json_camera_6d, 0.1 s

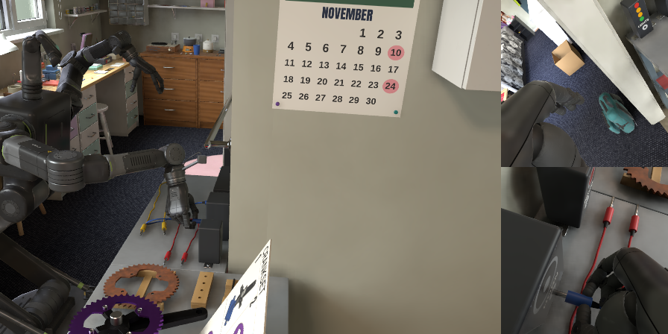R -169 174 1492, 38 73 56, -15 65 -74, 2, tips 17 35 106, 18 58 108, 6 46 62, -10 43 55, -22 42 51. L -433 -319 2019, -4 93 36, -100 -6 6, 96, tips 15 12 123, 21 -106 124, 4 -106 125, -13 -107 122, -28 -104 102. Base. Camera 1578, 4 -93 -36
{"right": {"position": [-0.169, 0.174, 1.492], "rotation": [0.912, -0.202, -0.356, -0.147, 0.651, -0.745], "gripper": 0.002, "thumb": [0.017, 0.035, 0.106], "index": [0.018, 0.058, 0.108], "middle": [0.006, 0.046, 0.062], "ring": [-0.010, 0.043, 0.055], "little": [-0.022, 0.042, 0.051]}, "left": {"position": [-0.433, -0.319, 2.019], "rotation": [-0.083, 0.356, -0.931, -0.996, -0.062, 0.065], "gripper": 0.096, "thumb": [0.015, 0.012, 0.123], "index": [0.021, -0.106, 0.124], "middle": [0.004, -0.106, 0.125], "ring": [-0.013, -0.107, 0.122], "little": [-0.028, -0.104, 0.102]}, "base": [0.000, 0.000, 0.000]}

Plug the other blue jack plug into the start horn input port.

{"right": {"position": [-0.166, 0.174, 1.492], "rotation": [0.912, -0.202, -0.357, -0.147, 0.651, -0.745], "gripper": 0.000, "thumb": [0.020, 0.048, 0.100], "index": [0.021, 0.045, 0.100], "middle": [0.006, 0.046, 0.062], "ring": [-0.010, 0.043, 0.055], "little": [-0.022, 0.042, 0.051]}, "left": {"position": [-0.432, -0.319, 2.019], "rotation": [-0.083, 0.356, -0.931, -0.996, -0.064, 0.064], "gripper": 0.096, "thumb": [0.015, 0.012, 0.123], "index": [0.021, -0.106, 0.124], "middle": [0.004, -0.106, 0.125], "ring": [-0.013, -0.107, 0.122], "little": [-0.028, -0.104, 0.102]}, "base": [0.000, 0.000, 0.000]}
